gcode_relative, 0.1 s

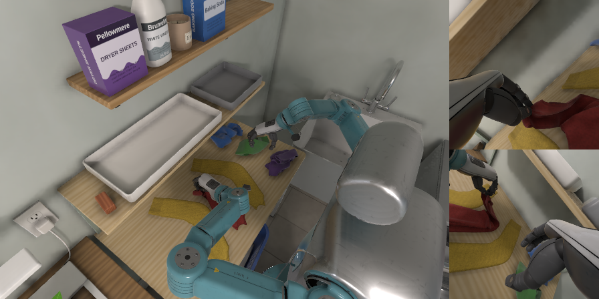R 454 -209 1063, 0 0 -100, 93 36 0, 60, tips 15 9 124, 21 85 126, 4 85 125. L 565 46 967, 47 -3 -88, -88 5 -47, 0, tips 14 -45 122, 21 -55 124, 4 -54 124. Base. Camera 205 432 1787, 37 -55 -75, -81 -58 3

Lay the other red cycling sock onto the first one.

T1 G91 G1 X0.0 Y0.0 Z0.0 A0.0 B0.0 C0.0 S60.4
T2 G91 G1 X-10.9 Y-0.3 Z-0.2 A0.0 B0.0 C-1.2 S0.0
